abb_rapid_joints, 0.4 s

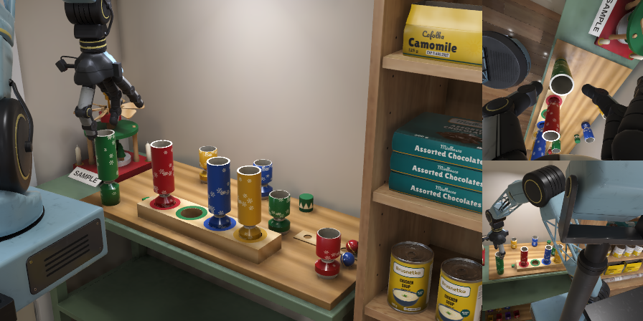R joints -39 31 -13 107 9 41 11, 624 307 228, 3 0 -100, 98 18 3, 71, tips 0 -48 176, 30 125 157, 0 46 178, -30 125 157. Torso joints 549. Camera -440 -733 717, 79 48 -38, 52 -85 -1
MoveAbsJ [-38.8,31.3,-12.6,106.9,8.5,41.2,11.1], vmax, fine, tool0;
g_MoveTo 71.1;
Set_thumb [0.0,-48.4,175.6];
Set_index [30.3,124.6,157.0];
Set_middle [0.0,45.9,178.0];
Set_ring [-30.3,125.0,156.6];
Set_torso [548.6];

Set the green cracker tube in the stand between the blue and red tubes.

MoveAbsJ [-38.4,33.7,-11.9,107.6,9.1,38.2,10.8], vmax, fine, tool0;
g_MoveTo 47.9;
Set_thumb [0.0,-39.3,175.7];
Set_index [30.3,123.6,158.0];
Set_middle [0.0,34.6,178.1];
Set_ring [-30.3,123.0,157.6];
